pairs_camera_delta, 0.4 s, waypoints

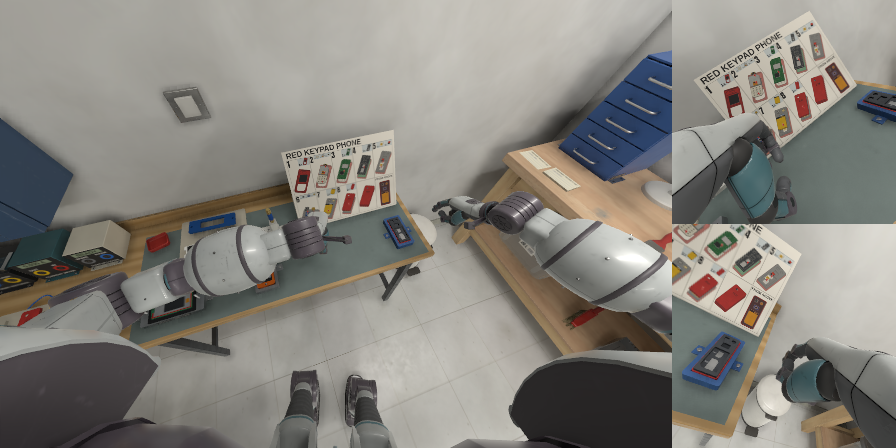R 401 6 797, 0 56 83, -14 -82 56, 0, tips 44 96 117, 40 136 150, 7 50 80. L -43 55 759, 9 56 83, 9 82 -56, 13, tips 24 -34 133, 26 -82 135, 9 -54 93. Base. Head 2 56. Camera 758, 0 -56 -83

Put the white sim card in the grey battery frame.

R: rotation rx=-0.4 ry=+0.1 rz=-0.3 grip=+1 thumb thumb_x=+0 thumb_y=+0 thumb_z=+0 index index_x=+0 index_y=-1 index_z=+0 middle middle_x=+0 middle_y=+0 middle_z=+0 | L: position x=+0 y=+1 z=+0 rotation rx=+0.0 ry=+0.4 rz=+0.4 grip=-1 thumb thumb_x=+0 thumb_y=+1 thumb_z=+1 index index_x=+0 index_y=+0 index_z=+0 middle middle_x=+0 middle_y=+0 middle_z=+0 | base forward=-9 left=+28 turn_left=+1.0 | head pan=-0.1 tilt=+0.0
